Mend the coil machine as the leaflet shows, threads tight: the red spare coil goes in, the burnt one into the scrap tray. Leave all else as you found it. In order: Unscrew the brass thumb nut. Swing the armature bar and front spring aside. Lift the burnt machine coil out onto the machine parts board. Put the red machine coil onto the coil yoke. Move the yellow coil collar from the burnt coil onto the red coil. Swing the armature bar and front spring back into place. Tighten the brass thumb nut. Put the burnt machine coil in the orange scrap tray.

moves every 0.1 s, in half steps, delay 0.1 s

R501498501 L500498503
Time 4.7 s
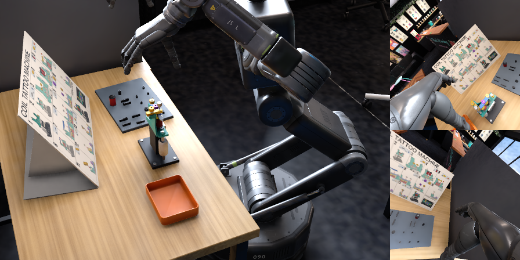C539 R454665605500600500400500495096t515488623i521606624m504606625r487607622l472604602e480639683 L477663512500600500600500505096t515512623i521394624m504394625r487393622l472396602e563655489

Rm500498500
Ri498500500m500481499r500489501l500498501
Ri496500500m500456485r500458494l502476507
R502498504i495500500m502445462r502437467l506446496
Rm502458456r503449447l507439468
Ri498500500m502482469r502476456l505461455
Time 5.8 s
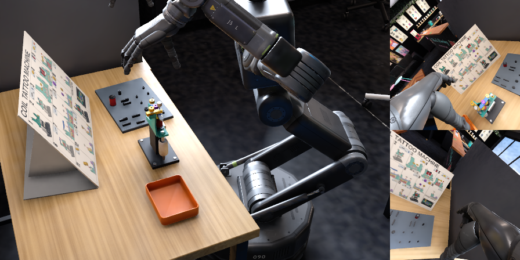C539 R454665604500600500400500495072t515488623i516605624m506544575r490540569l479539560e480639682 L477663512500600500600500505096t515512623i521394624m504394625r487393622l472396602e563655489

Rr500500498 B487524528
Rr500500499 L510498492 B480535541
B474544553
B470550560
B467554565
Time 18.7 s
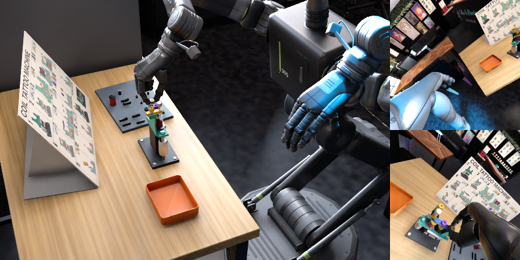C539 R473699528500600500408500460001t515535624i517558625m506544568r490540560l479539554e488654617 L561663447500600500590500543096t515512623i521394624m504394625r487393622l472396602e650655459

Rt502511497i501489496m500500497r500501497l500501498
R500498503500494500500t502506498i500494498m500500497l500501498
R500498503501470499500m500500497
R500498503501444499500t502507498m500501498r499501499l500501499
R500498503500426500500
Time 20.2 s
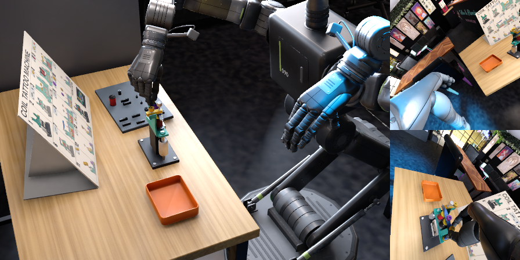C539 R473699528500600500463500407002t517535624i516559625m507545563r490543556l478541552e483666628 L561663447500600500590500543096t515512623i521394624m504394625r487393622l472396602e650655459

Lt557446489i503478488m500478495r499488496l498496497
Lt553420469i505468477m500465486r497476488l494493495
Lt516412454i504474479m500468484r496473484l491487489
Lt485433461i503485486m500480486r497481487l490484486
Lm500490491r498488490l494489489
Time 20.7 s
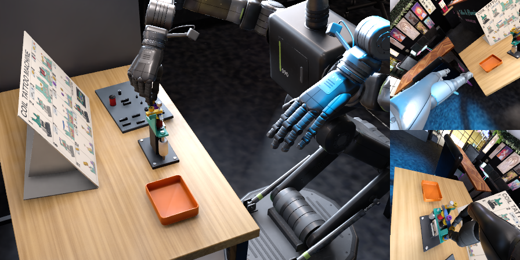C539 R473699528500600500463500407002t517535624i516559625m507545563r490543556l478541552e483666628 L561663447500600500590500543039t573410581i526359600m504354609r484364606l464385595e650655459

Lt487490496i501500500m500497496
Rt497506498 Lt493502505i501508508m500518512r500507505l499499499
Lt493511513i502517515m501575517r502549520l502522512
Lt486517516i502524518m501605481r506593498l510564507
Lt479517513i502517511m501583445r507590452l516579475
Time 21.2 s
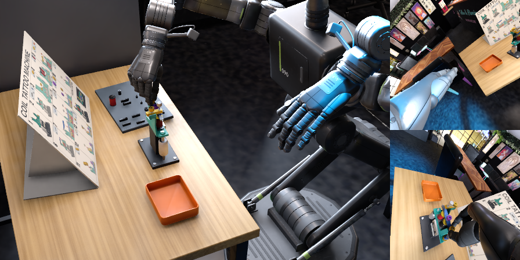C539 R473699528500600500463500407002t516535624i516559625m507545563r490543556l478541552e483666628 L561663447500600500590500543000t552408588i529374613m505424621r486411621l466409604e650655459

Lt482512506i501511506m501537447r504553442l512554454
Lt489507502i500508504l507517458
Lt496503500i499507503m500500493l503500481
Lt499503501m500499495r500499494l501499493
R500498503500502500500t499503499i501496499
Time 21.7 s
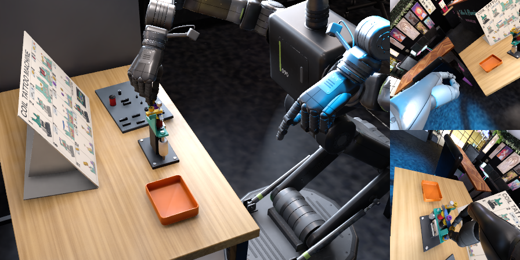C539 R473699528500600500463500407002t516535624i516559625m507545563r490543556l478541552e483666628 L561663447500600500590500543000t533420594i529389621m505461567r490464563l478463556e650655459

R501498501500506500500t499500500i500499500 Ll500500499
R503498503500528500500t500499500i500501500 Lt500501500r500499499
R503498503500562500500t500498500i500502500e512460484
R503498503500590500500t500498500i499502500
R501496501500604500500t500497500i499503500
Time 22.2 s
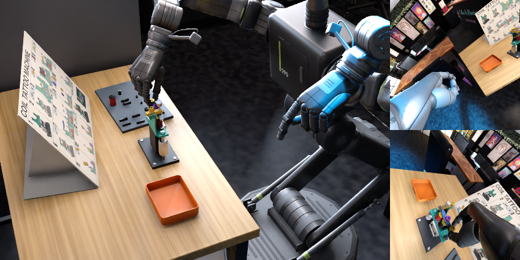C539 R473699528500600501441500420005t515533624i516561626m507545563r490543556l478541552e484663627 L561663447500600500590500543000t533422595i528390621m506460564r490462559l478462554e650655459

R501498501500608500500e524450427
R501498501500608500500
R501498501500608503500m500499505r500500503l500499504
R501496501501608501500m500500505r500498506l500499503e534472404
R501496501501608501500m500497506r500499504l501497504
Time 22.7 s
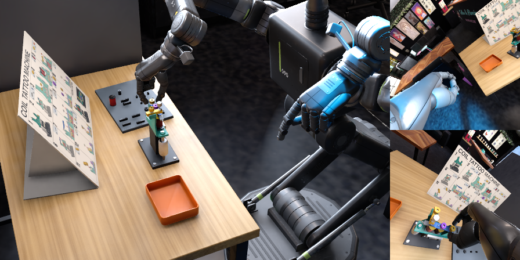C539 R473699527500600500400500502008t515531624i515564626m507544567r490542559l478540554e491651606 L561663447500600500590500543000t533422595i528390621m506460564r490462559l478462554e650655459

R500498503500606500500m500498504r500497504l501498503e545476406
R503500503500584500500t500503500i501496500m500500506r500499505l501499505e545476422
R500496503t500505499i501493499m500501504r500499504l500501503
R502496504500510500500t500502500i501496500r500500503l500501502
Rt500502499i500497499r500500501
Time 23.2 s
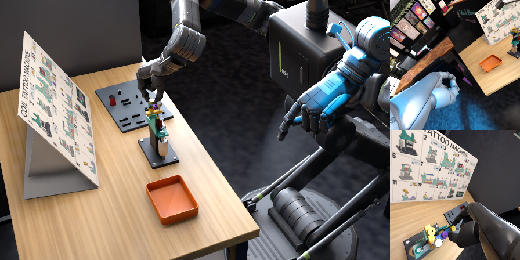C539 R473699527500600500416500554003t515533624i516560626m507543574r490540565l479539559e498647593 L561663447500600500590500543000t533422595i528390621m506460564r490462559l478462554e650655459

Rt500506498i501493497m500500499r500500499l500500499
R501498501t501512496i502489496m500500497r500500497l501500497
Rt501512496i502489496
R501498501500492500500m500500497r500500497l501501497
R501498501500456500500i501489496m500500497r500500497
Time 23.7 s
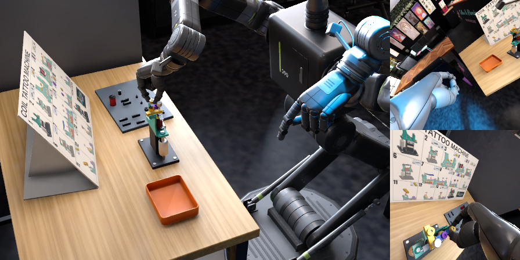C539 R473699527500600500415500553001t515535623i516558625m507543571r490540563l479539557e498647593 L561663447500600500590500543000t533422595i528390621m506460564r490462559l478462554e650655459

R500496503500416500500t502511497m500500497l500500498e478490572
R502496504500388500500i502488496m500500497r500500497l500500498
R502496504499380499500t501512497m500500497l500500498
R501498501499380499500t500512496m500500497r500501497l500501498e465528601
R501498501499380499500
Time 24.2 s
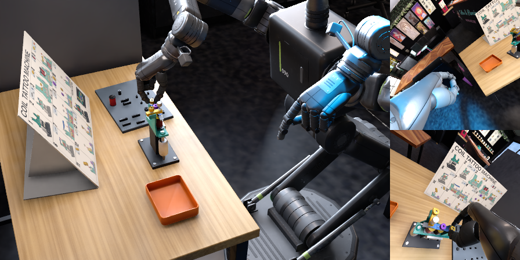C539 R473699528500600501402500482000t516536624i516559625m507544567r490540559l479540553e492647609 L561663447500600500590500543000t533422595i528390621m506460564r490462559l478462554e650655459

R501498501500380500500m500500497r500501498l500501498
R500498503500382500500
R500498503500386500500e477562546
R500498503497392500500t501509497i502489496m500501499r500501499
R501498501497426500500t500504499i500495499
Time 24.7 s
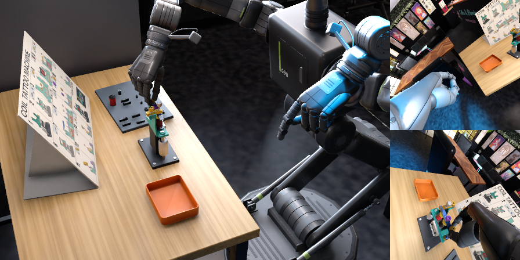C539 R473699527500600501466501406001t515535624i516558625m507544563r490541557l478541551e484662628 L561663447500600500590500543000t533422595i528390621m506460564r490462559l478462554e650655459

R500498503497470500500t500500499i500501500m500500501r500500501
R503498503500526500500t500499500i500502500r500499501
R502498504500572500500t500499500i500502500e515452495
R503498503500602500500t500499500i500502500
R501498501500614500500
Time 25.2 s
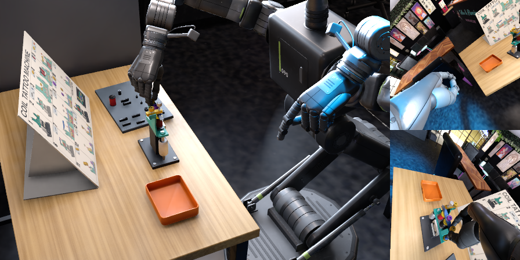C539 R474699527500600500454501411004t515533624i516561625m507544564r491541557l478541551e485661628 L561663447500600500590500543000t533422595i528390621m506460564r490462559l478462554e650655459

R500498503500620500500e531434431
R497496503501622501500
R499496504501622501500m500500502r500500502l500499501
R500498503501620501500t500499500m500499505r500498503l501497503e539468389
R500498503501620501500i500501500r500500502l500498505
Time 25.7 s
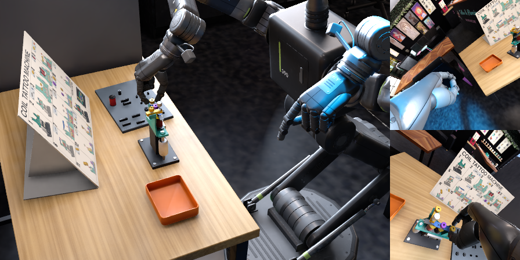C539 R473699527501600500401501488005t515533624i516562625m507544565r491541558l478541552e491648613 L561663447500600500590500543000t533422595i528390621m506460564r490462559l478462554e650655459

R501498501501620501500t499498501i499501500m499500505r499500506
R503498503501592501500t500503501i500496500m499501506r499501506l500500505
R503500503501544501500i500496500
R500498506500482500500t500502500i500497500l501500503e499492513
R500498506500428497500t500504499i500496499l501500501
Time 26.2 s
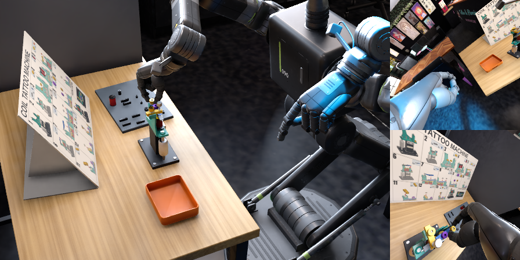C539 R473699527499600500415499553004t515534625i516560626m506544574r490540566l478539559e498647593 L561663447500600500590500543000t533422595i528390621m506460564r490462559l478462554e650655459

R502498504501396499500t501509497i501492497m500500497r500500497l501501498
R502498504500382500500t501511497i502491497l501500497e465508601
R501498501500380500500t501511496i502491496m500500497
R501496501499380499500t500512496i502490496m500500497r500500497l501500498
R501498501499382499500i502489496m500500497l500500498e469546591
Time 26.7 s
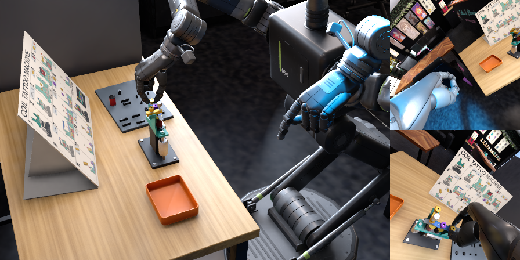C539 R473699528500600501404501471001t516536624i516559625m506544571r490540563l479539557e492647612 L561663447500600500590500543000t533422595i528390621m506460564r490462559l478462554e650655459

R500496503497382500500i502488496m500500497r500500497l500500498
R501496501497386500500m500500497r500500497l500500498
R501496501499390499500t501512496i501488496m500500497l500501498
R500496503499408499500t501507498i501493498m500500499l500500499
R500496503497446500500t500501500i500499500m500500501r500500501l500500501
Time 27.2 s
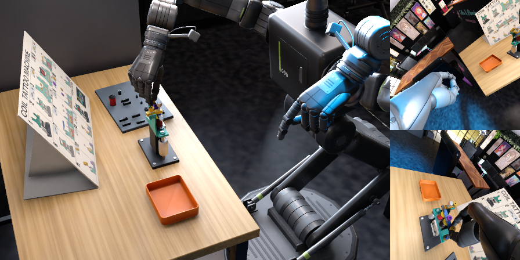C539 R474699527500600501466501406001t515536624i516559625m506544566r490540559l479540553e485660628 L561663447500600500590500543000t533422595i528390621m506460564r490462559l478462554e650655459

R500496503499498501500t500499500i500501500m500500502e500494503
R503498503501552501500t500499500i500502500e513460498
R503498503501588501500
R503498503500608500500
R500498503499616501500e529434445
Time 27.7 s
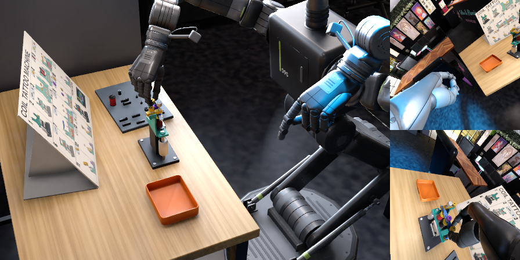C539 R474699527500600501446501416004t515534624i517561625m506544568r490540560l478539554e485659627 L562663447500600500590500543000t533422595i528390621m506460564r490462559l478462554e650655459

R499498501499620501500
R499498501500620503500e537446406
R500498503501622501500
R500498503501620501500i500499500e540474391
R500498503500620500500
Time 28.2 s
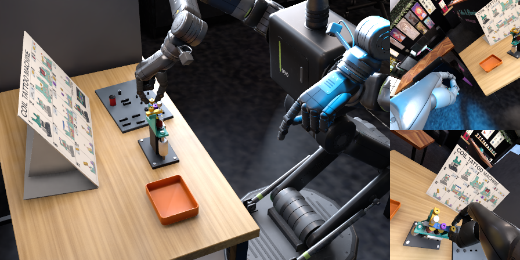C539 R473699527500600500400500497004t515533624i517561625m506544568r490540560l478539554e493646610 L562663447500600500590500543000t533422595i528390621m506460564r490462559l478462554e650655459

R500498503501608501500t500502500i499499500m500499506r500500506l501500505
R502498504501568501500t500503499
R502500504501526499500t500509498i500494498m500500503r500500503l500500503
Rt501513496i501488496m500500497r500500497l500500498
Rt501511497i501490497r500500497
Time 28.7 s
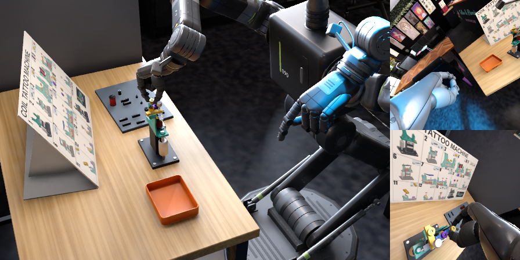C539 R473699527500600500415500553002t515535624i516560625m506543573r490540565l479539559e499646593 L561663447500600500590500543000t533422595i528390621m506460564r490462559l478462554e650655459

R502498504t501512496i502490497m500500497r500500497l501501497
Rt501513495i502490496m500500497r500500497l501501498
R502498504500498500500m500500497l501501498
R502498504500472500500i501489496m500500497r500500497l500500498e497490521
R502498504500430500500t501512496m500500497r500501497l500500498
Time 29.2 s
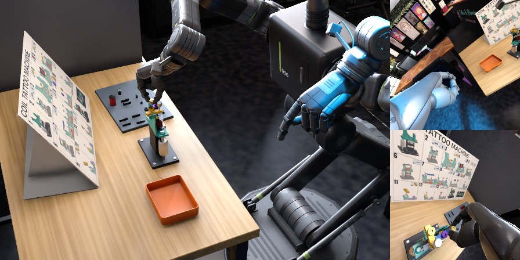C539 R473699527500600500415500552001t515536624i516559624m507543567r490540560l479540554e499646593 L561663447500600500590500543000t533422595i528390621m506460564r490462559l478462554e650655459

R502498504500396500500
R500496506500382500500m500500497r500501498l500501498e465506604
R500498503500378500500
R501498501499380499500
R501498501499380499500t499512496m500501499r499501499l500501499e467548592
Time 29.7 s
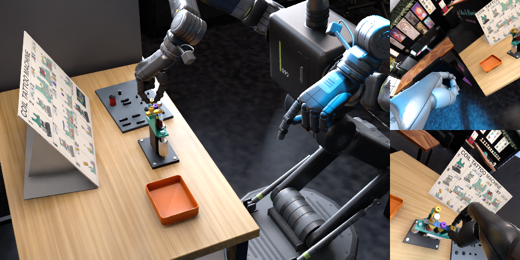C539 R474699528500600501404500471000t517536624i516559624m507544563r490541557l478541552e492646612 L561663447500600500590500543000t533422595i528390621m506460564r490462559l478462554e650655459

R500496503497382500500
R501496501497384500500
R501498501497388500500t498511496m500501500r500502499
R500498503497406500500t499507498i501493498r500501500
Rt500501500i500499500m500499500r500499500
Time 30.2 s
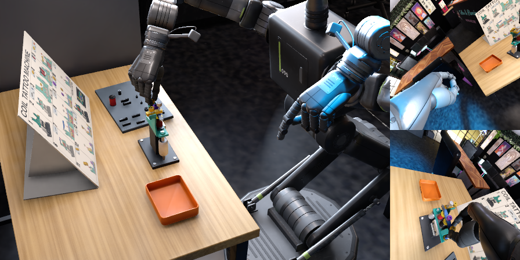C539 R474699528500600501473501404001t516536624i516559625m507545563r490543556l478542551e484663628 L561663447500600500590500543000t533422595i528390621m506460564r490462559l478462554e650655459

R500498503499498499500t501499500i500501500m500499500
R501498501500552500500t501499500i500501500r500499500
R501498501500588500500
R503498503499610501500
R500498503499616501500
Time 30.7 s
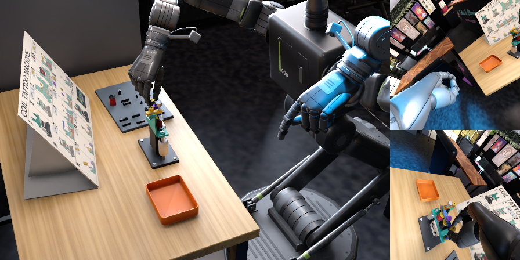C539 R474699527500600501446501416004t517534624i516561625m507544563r490541556l478542551e485660627 L561663447500600500590500543000t533422595i528390621m506460564r490462559l478462554e650655459

R500496503499620501500e530440422
R500496503500620500500
R501496501501620501500e538458396
R501498501501622501500
R501498501501620501500e540488391
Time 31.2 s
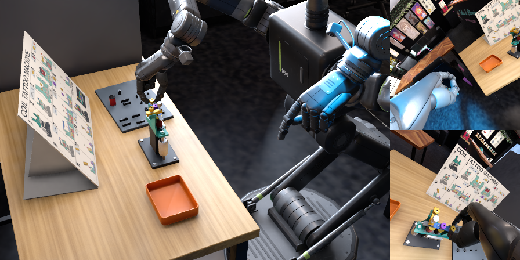C539 R473699527500600500400500497004t517534624i516561625m507544563r490541556l478542551e492648611 L561663447500600500590500543000t533422595i528390621m506460564r490462559l478462554e650655459

R500498503500608500500t498502500i500499500m499499512r500499510l501497509
R500498503500568500500m499499511
R502498504501516499500t499507498i501494498m500500507r500500506l501498505
R502498504501454499500t501512496i502489496m500501498r500501498l500501498
R502498504500410500500t501509497i501492497m500500497r500500497l501500497e478490572
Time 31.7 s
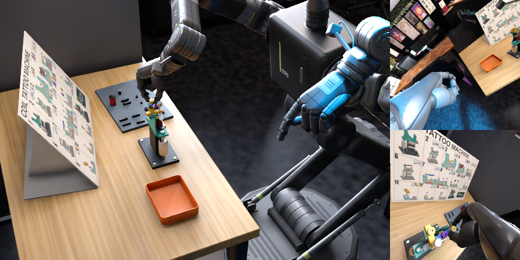C539 R473699527500600500413500550002t515535624i516560625m506543572r490540565l479539558e498647594 L561663447500600500590500543000t533422595i528390621m506460564r490462559l478462554e650655459

R502498504500386500500t500506498i500495499m500500497r500500497l501500497
R502496504500380500500t500508498i501494499m500500497r500500497l501501498
R500498503500378500500t499509497i501492498m500500497l500500498e464530605
R500498503499378499500t500510497i502490497m500500497r500501497l500500498
R500498503499378499500t500511496i502489496m500500497l500500498
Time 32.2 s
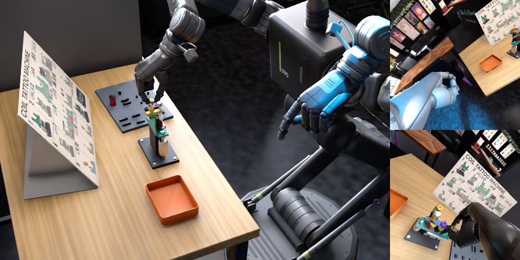C539 R474699527500600501408500462001t516536624i516559625m506543567r490541560l479540554e491649614 L561663447500600500590500543000t533422595i528390621m506460564r490462559l478462554e650655459

R500498503499380499500t499511496m500500497r500501497l500501498e472562566
R500498503497384500500t499512496i501488496
R501498501497392500500t499510497i501490497m500501499
R501498501497428500500t500504499i501496499m500500501r500500501
R499498501497476500500t501500500i501500500l500499501
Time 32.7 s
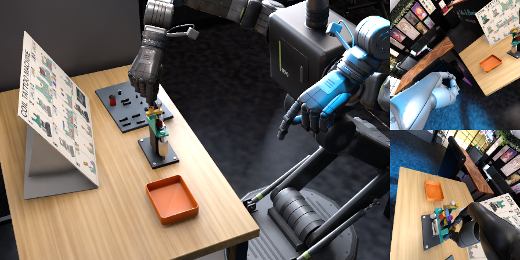C539 R474699528500600501475501403001t516536624i516559625m506544564r490542557l479541552e484662628 L561663447500600500590500543000t533422595i528390621m506460564r490462559l478462554e650655459

R500498503499534499500t500499500i500502500e509476502 Le500502500
R503498503500576500500t500499500
R503496503500602500500
R501498501499614501500
R499498501499620501500e531436431
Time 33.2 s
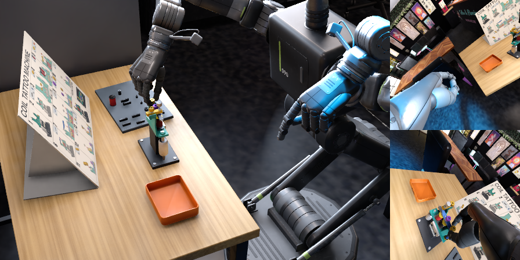C539 R474699528500600501430501429004t516534624i516562625m506544565r490542558l478540553e487655624 L562663447500600500590500543000t533422595i528390621m506460564r490462559l478462554e650655459

R499498501499622501500
R500496503500620500500
R501496501500620500500e539468392
R500498503501620501500t500501499
R501498501501620501500t499500500i500501500m500500505r500499505l501500504
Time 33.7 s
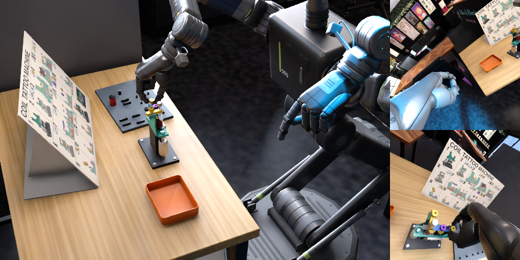C539 R473699527500600500402500519004t516533624i516561625m506544565r490542558l478540553e495645603 L561663447500600500590500543000t533422595i528390621m506460564r490462559l478462554e650655459

R503500503503586500500i499500500m500500509r500499508l501499507
R503498503501540499500t500505499i500496499m500500507r500499506l500500505
Rt500510498i501491498m500500501r499500500l500501500
R502498504499498499500t501513496i502487496m500500497r500500497l501500497
Ri502489496l501501497
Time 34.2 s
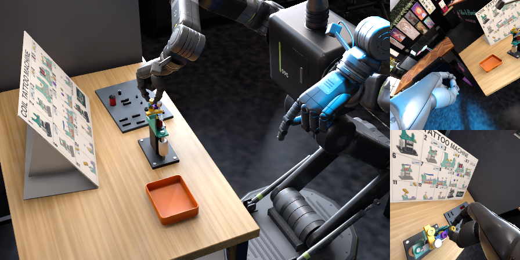C539 R473699527500600500415500553002t516535624i516559625m507543572r490540564l479540557e498647593 L561663447500600500590500543000t533422595i528390621m506460564r490462559l478462554e650655459

R500498503500498500500t500514495i502489496m500500497r500500497l501501498
Rt500513496m500500497r500500497l500500498
R502498504500486500500m500500497l500500498
R502498504500448500500t500512496m500500497r500501497l500500498e489488542
R502498504500408500500m500500497l500501498
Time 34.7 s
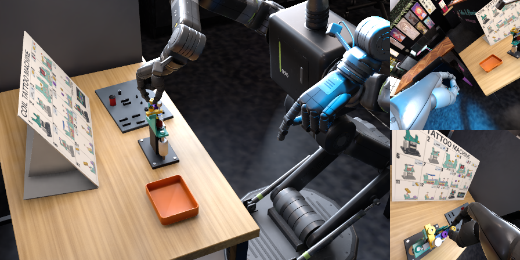C539 R473699527500600500409500542000t516536624i516559625m507543567r490540559l479540553e497646596 L561663447500600500590500543000t533422595i528390621m506460564r490462559l478462554e650655459

R502498504500386500500t500512496m500500497r500501498l500501498
R500498506500380500500r500501498e464518605
R502498504499380499500m500501498l500501499
R502498504499380499500r499501499e469538599
R500498503499382499500
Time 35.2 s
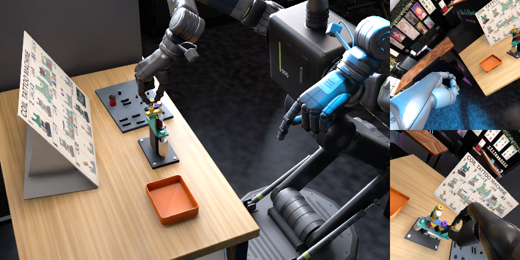C539 R474699527501600501413501451001t517536624i516559625m507544563r490542556l478542551e489650619 L561663447500600500590500543000t533422595i528390621m506460564r490462559l478462554e650655459

R500498503499384501500
R499498504497386500500
R499498504497394500500t500509497i501491497r500501499
R497498503497428500500t500503499i500496499r500501500
R499498501497474500500t500499500i500501500r500499500
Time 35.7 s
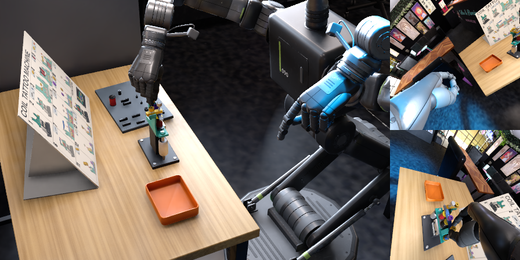C539 R474699528500600501478501402001t517536624i516559625m507544563r490543556l478542551e484664628 L561663447500600500590500543000t533422595i528390621m506460564r490462559l478462554e650655459

R499498501500532500500t500499500r500499500e509476502
R500498503500576500500i500502500
R501498501500604500500i500501500
R501498501500614500500e528432455
R501498501499618501500
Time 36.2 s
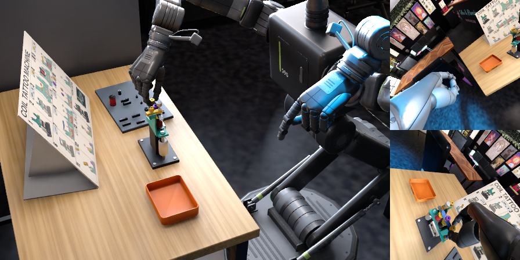C539 R474699528500600501437501423004t517534624i516562625m507544563r490542556l478542551e486657627 L561663447500600500590500543000t533422595i528390621m506460564r490462559l478462554e650655459

R501496501499620501500
R501496501499622501500i500499500e538454399
R499498501501622501500
R500498503501620501500
R501498501501618499500t498499500i499501500m500499505r500499505l500498504e539500389
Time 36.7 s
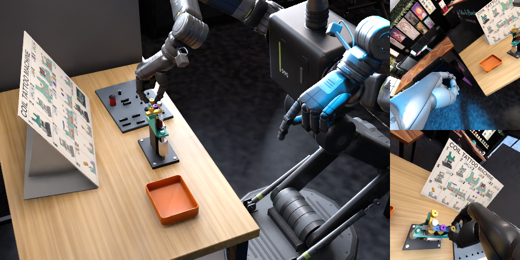C539 R473699527500600500400500509004t516533624i516561625m507544563r490542556l478542551e494645608 L562663447500600500590500543000t533422595i528390621m506460564r490462559l478462554e650655459

R503498503500586500500t499499500i500497500m499499511r500499510l501497508
R501498501501540499500r500499509l501498508
R502500504501476499500
R502500504501424499500t500504499i500498499r500500501l500500501
R502498504500392500500t501510497i501493497m500500498r500500498l500500498e469496593
